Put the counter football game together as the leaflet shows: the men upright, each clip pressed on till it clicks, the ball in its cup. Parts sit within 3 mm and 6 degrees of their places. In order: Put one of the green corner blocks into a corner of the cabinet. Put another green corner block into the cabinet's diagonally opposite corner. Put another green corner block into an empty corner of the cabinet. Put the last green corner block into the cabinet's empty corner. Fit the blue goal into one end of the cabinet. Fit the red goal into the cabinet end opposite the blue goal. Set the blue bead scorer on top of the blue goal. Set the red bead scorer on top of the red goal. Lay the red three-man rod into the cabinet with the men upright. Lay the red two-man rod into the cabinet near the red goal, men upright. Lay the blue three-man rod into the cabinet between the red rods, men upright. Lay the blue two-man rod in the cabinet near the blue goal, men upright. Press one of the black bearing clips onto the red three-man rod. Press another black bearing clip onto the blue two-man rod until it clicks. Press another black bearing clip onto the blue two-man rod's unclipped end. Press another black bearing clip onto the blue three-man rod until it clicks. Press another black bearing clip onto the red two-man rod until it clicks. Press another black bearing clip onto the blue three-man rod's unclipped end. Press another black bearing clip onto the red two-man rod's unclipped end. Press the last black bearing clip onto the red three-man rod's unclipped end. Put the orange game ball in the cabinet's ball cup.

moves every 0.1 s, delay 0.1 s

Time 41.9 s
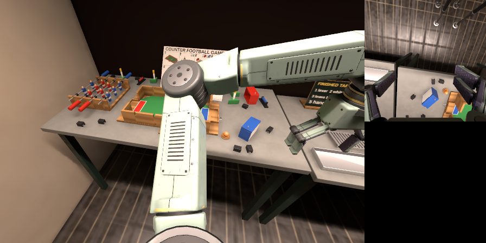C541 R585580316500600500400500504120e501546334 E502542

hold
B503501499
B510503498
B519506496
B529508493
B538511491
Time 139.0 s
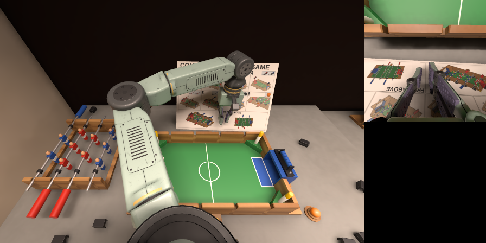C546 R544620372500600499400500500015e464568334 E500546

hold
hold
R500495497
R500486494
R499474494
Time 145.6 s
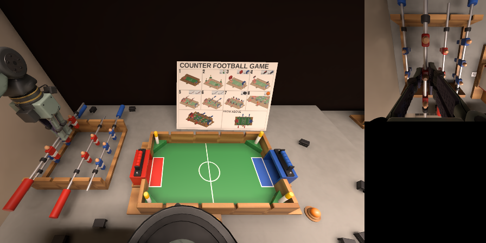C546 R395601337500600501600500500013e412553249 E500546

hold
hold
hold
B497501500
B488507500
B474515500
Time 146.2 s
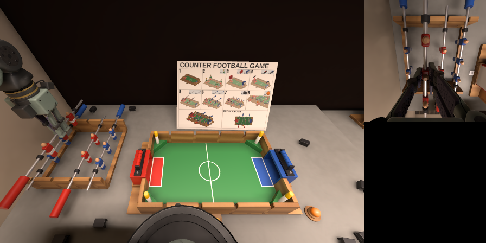C546 R395598337500600500600500500013e413551249 E500546

R498499498500500500500 B462522500
B455526500
B450529499
R500500500 B451528499
B457525500
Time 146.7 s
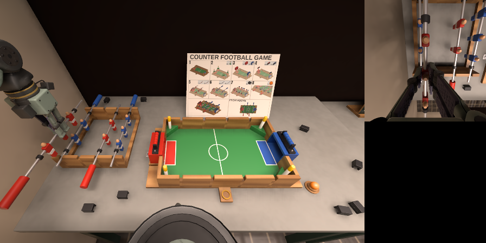C546 R394598337500600500600500500013e414551252 E500546

B466520500
B478513500
B491505500
hold
hold
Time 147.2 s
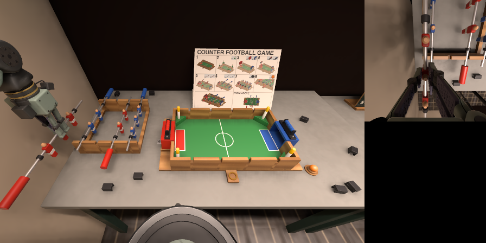C546 R394598337500600501600500500013e413552250 E500546

R508491501 B499501500
R519482501
R538482503
R554488506
R564494508
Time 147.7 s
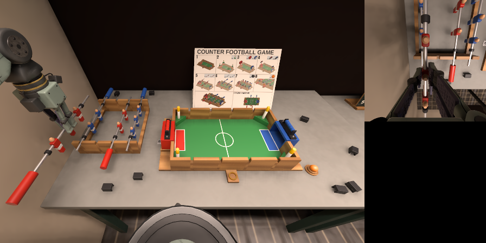C546 R406593338500600501600500500013e414548249 E500546

R565497507
R568499507e499502514
R567500508e498506522
R566501508
R567500508e506493530
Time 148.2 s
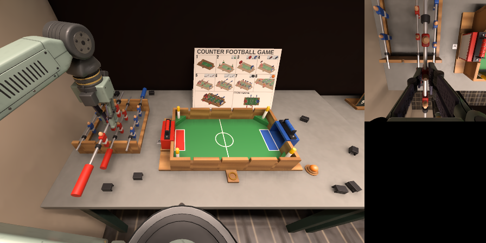C546 R442592342500600500600500500013e415545255 E500546

R567499507e504503536
R566500507e507502540
R567500508e513493541
R568499508e515500548
R566500507e518502550
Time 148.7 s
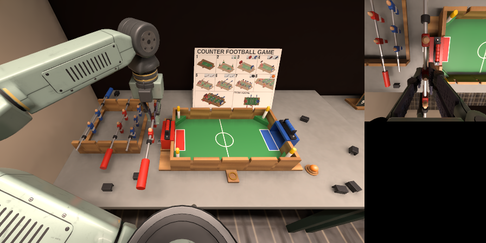C546 R478591346499600500600501500013e420543275 E500546

R565501508e523504552
R565500508e528503552
R567499508e535498549
R565499507e539503549
R566499507e543506548
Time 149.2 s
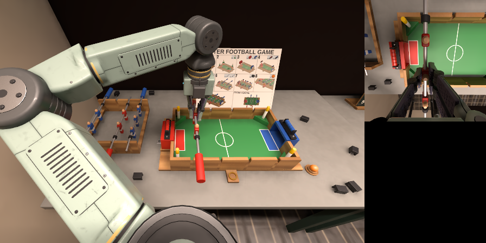C546 R510592350500600500600500500013e434543303 E500546

R566501508e548499542
R565504508e551495535
R559511507
R552521506
R538531505
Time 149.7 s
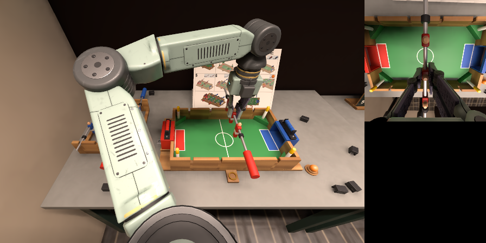C546 R547595354499600500600501500013e460543324 E500546

R523536504
R511534502
R504528501
R501516500
hold
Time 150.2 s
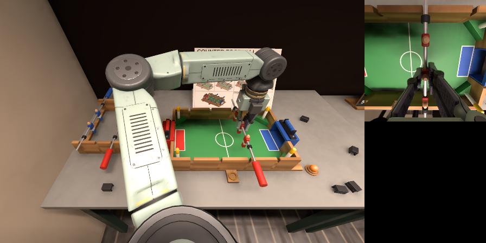C546 R557612355500600500600500500013e470549331 E500546

R499500500
hold
hold
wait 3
R499506499
R499512498
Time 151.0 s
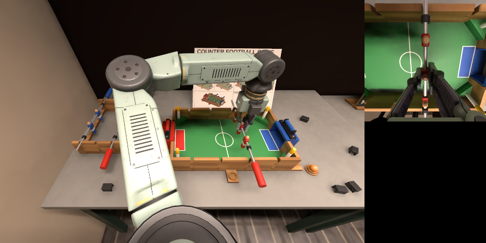C546 R557612355500600500600500500013e469550331 E500546

R499515499
R500513500
R500513500
R500513499
R500508500
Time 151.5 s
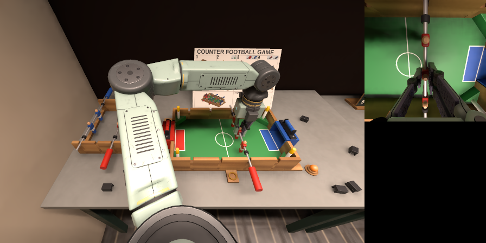C546 R556620355500600500600500500013e469553332 E500546

R500502500
hold
hold
R500501500500500500517
hold
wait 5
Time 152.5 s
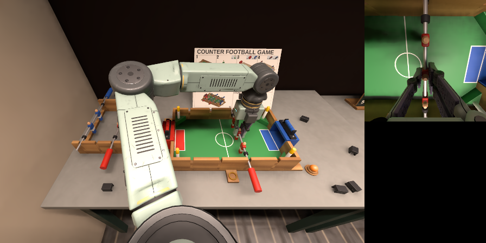C546 R557621355500600500600500500016e469554333 E500546

hold
hold
hold
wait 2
R500486500
R498472500
